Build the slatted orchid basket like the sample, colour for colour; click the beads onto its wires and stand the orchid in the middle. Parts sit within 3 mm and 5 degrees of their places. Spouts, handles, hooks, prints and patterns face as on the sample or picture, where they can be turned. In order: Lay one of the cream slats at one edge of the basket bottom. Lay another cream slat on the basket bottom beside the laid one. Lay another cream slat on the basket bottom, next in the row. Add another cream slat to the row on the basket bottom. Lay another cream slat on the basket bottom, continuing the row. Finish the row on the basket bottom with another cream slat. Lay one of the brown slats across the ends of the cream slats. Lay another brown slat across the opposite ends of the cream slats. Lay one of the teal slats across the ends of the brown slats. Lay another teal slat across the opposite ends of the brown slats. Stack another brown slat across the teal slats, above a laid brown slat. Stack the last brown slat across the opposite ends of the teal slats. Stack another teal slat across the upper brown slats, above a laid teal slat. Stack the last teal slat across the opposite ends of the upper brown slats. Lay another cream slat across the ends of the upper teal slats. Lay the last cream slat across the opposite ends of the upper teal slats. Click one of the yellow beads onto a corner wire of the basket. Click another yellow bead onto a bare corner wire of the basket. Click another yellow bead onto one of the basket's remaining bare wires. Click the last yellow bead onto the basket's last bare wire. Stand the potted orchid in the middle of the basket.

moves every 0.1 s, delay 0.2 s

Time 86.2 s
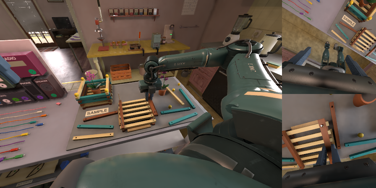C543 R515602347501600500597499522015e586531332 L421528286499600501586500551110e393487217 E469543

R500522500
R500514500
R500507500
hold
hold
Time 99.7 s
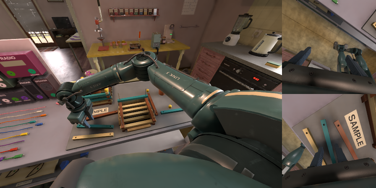C543 R436615317501600500503500600036e507539330 L390582242500600500586500551110e382540168 E469543

R500514500
R500511500
R500510500
R500506501
hold
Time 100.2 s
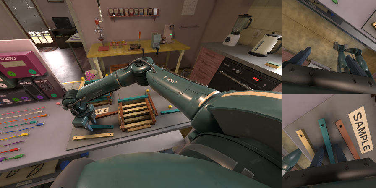C543 R436624317501600500503500600036e505544329 L390583242500600500586500551110e382540168 E469543

R500500500
R500500500500500500464
hold
hold
hold
hold
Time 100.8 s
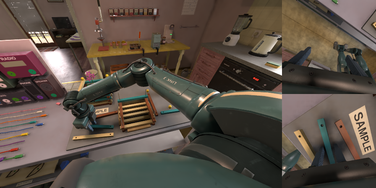C543 R436625317501600500503500600027e505545329 L390583242500600500586500551110e382540168 E469543

hold
hold
hold
R500492500
R500483500
R500471500
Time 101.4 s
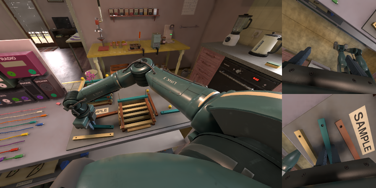C543 R436624317501600500503500600015e505545329 L390583242500600500586500551110e382540168 E469543

R500462500
R501455500
R503452500
R511453500500499499500
R520457500500497499500
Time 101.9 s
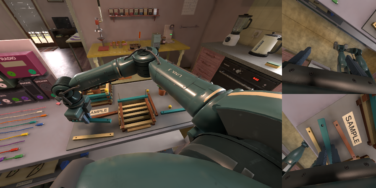C543 R436605317500600501503499600015e507536330 L390583242500600500586500551110e382540168 E469543

R531467500500496500500
R540479501500495500500
R546490501499494500500
R549499501499494499500
R550504501500494499500e545497510
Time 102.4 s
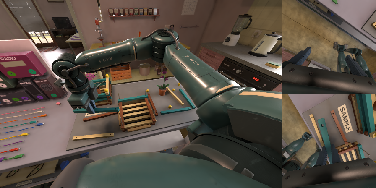C543 R451587317500600501496499600015e521524335 L390583242500600500586500551110e382540168 E469543

R549506500500494499500e544498507
R549507500499494499500
R549507501499494500500
R546506501500495500500
R542505500500495499500
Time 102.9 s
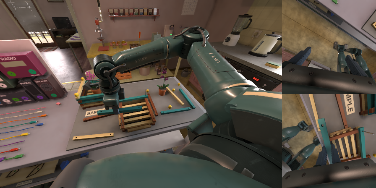C543 R478589317500600500485500599015e546523340 L390583242500600500586500551110e382540168 E469543

R531504500500496499500
R520503501
R510501501500499499500 L499500500
hold
hold
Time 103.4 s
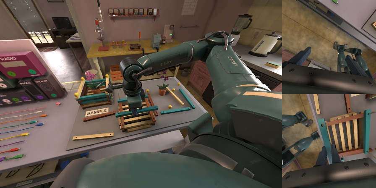C543 R495591317501600500478500598015e566526339 L390583242500600500586500551110e382540168 E469543

hold
R500504500
R500507500500500501500
R500508500
R500507500
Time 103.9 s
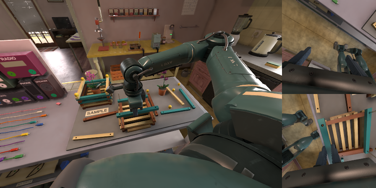C543 R496592317501600500478501597015e566527339 L390583242500600500586500551110e382540168 E469543

R499505500
hold
R500500500
hold
R500500500
R500506500
R500513500e499503501
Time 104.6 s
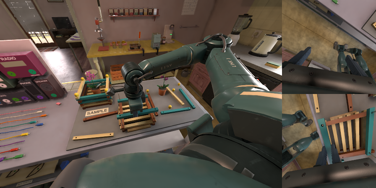C543 R496595317500600500478500597015e566528339 L390583242500600500586500551110e382540168 E469543

R500522500e495506501
R500528500
R500529500
R500525500
R500518500
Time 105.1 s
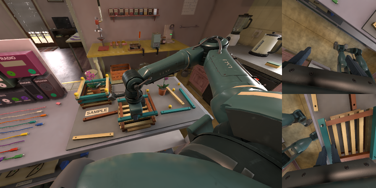C543 R496603317501600500478501598015e565531340 L390582242500600500586500551110e382540168 E469543

R500511500
R500506500
hold
hold
R500500500500500500510
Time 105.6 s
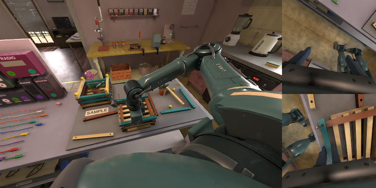C543 R496612317500600500478500597015e564535340 L390582242500600500586500551110e382540168 E469543

hold
hold
hold
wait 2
R500496500
R500488500
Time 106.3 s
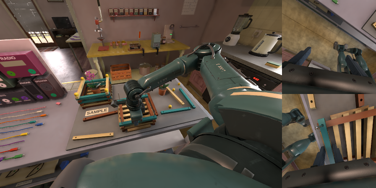C543 R496612317500600500478500597025e564535340 L390582242500600500586500551110e382540168 E469543

R498476501
R494465502
R485460504500499500511
R472462507e477478501
R461473510500499500500
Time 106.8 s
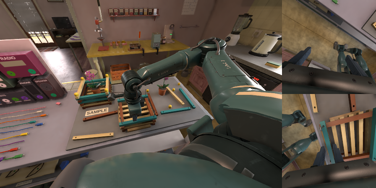C543 R494600318500600500478500597025e564531340 L390582242500600500586500551110e382540168 E469543

R454487512500498500500
R451499513
R450505514500498500500
R450508514
R449509514500498500500
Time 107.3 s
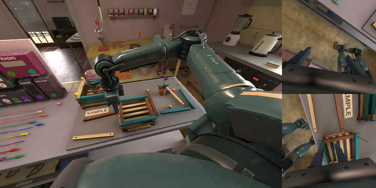C543 R471591324501600500475501597036e546525341 L390582242500600500586501551110e382540168 E469543

R450512514
R452516513501498501500
R460524511
R472535508
R484536506
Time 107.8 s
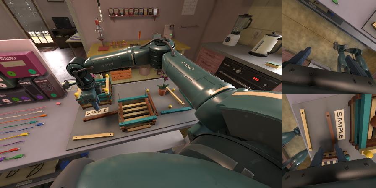C543 R447597331501600499472501596036e520531336 L390582242500600500586501551110e382540168 E469543

R493529503
R498518502
R500508501
hold
hold
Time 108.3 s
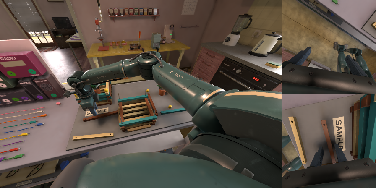C543 R438612333501600500471500596036e511540333 L390582242500600500586500551110e382540168 E469543

R501506500
R501512500
R501517500
R500518500500499500500
R500517500
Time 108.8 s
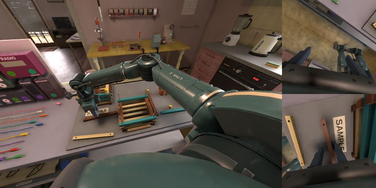C543 R439615333501600500471500596036e511542333 L390582242500600500586500551110e382540168 E469543

R500514500
R499512500
R499510500
R500505500
hold
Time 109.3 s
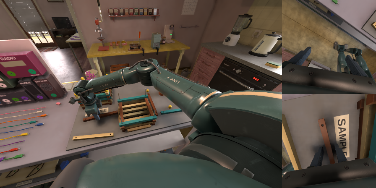C543 R438624333501600500470500596036e510546332 L390582242500600500586500551110e382540168 E469543

hold
R500500500500500500464
hold
hold
hold
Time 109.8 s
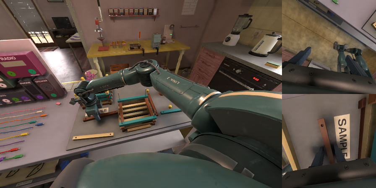C543 R439624333501600500470500596027e510547331 L390582242500600500586500551110e382540168 E469543

hold
hold
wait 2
R500492500
R500481500500501500500
R503467500500504500500
